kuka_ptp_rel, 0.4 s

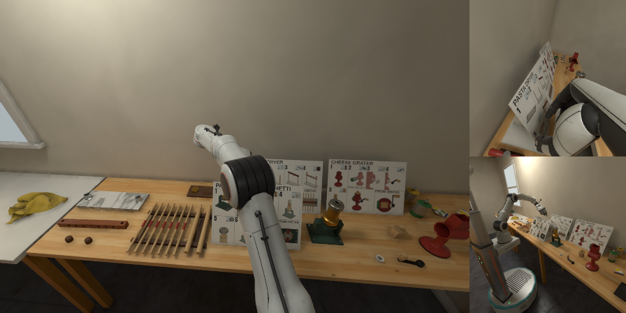R joints -6 37 68 -76 102 107, 747 -110 270, 31 -21 -93, -45 -89 5, 22, tips 21 36 176, 21 97 178, 9 62 105, -14 57 94, -31 56 85. Torso joints 504. Base. Camera 29 133 813, 82 -23 -53, -27 -96 0

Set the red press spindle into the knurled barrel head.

PTP_REL {A1 -1.09, A2 17.75, A3 -23.47, A4 -4.37, A5 10.51, A6 -0.80}
GRIP(22.5)
